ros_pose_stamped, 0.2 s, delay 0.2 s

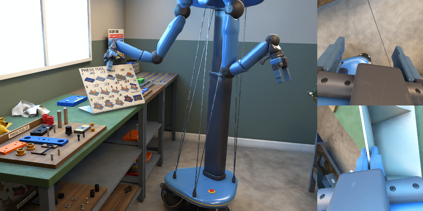R 556 -420 1100, 48 46 -75, 3 -86 -51, 7. L 50 554 1118, -4 40 -92, 100 9 0, 94. Base. Camera 1648 1346 1376, -64 -73 -24, -76 65 2
right_pose: {position: {x: 0.5556, y: -0.4196, z: 1.1003}, orientation: {x: -0.933, y: 0.050, z: -0.245, w: 0.258}}
right_gripper: {position: 0.0071}
left_pose: {position: {x: 0.0501, y: 0.5536, z: 1.1180}, orientation: {x: -0.662, y: -0.721, z: -0.136, w: 0.151}}
left_gripper: {position: 0.0940}
base: {forward: 0.0000, left: 0.0000, turn_left: 0.000}

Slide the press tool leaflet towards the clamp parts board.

right_pose: {position: {x: 0.5068, y: -0.4372, z: 1.1009}, orientation: {x: -0.920, y: 0.163, z: -0.276, w: 0.227}}
right_gripper: {position: 0.0003}
left_pose: {position: {x: 0.0496, y: 0.5536, z: 1.1178}, orientation: {x: -0.662, y: -0.721, z: -0.136, w: 0.150}}
